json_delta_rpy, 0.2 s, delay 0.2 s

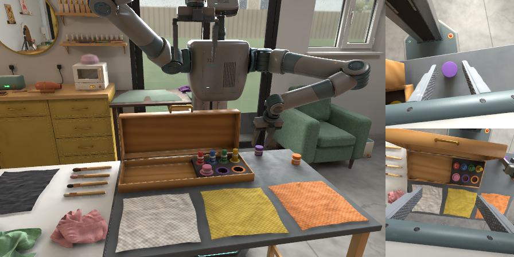R 405 -178 511, 0 0 -100, 0 100 0, 128. L 257 187 70, -42 0 -91, -1 100 0, 59. Base. Camera 1376 -341 600, -92 15 -36, 16 99 1

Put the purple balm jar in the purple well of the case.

{"left": {"position": {"x": 0.1, "y": -0.8, "z": -11.4}}}
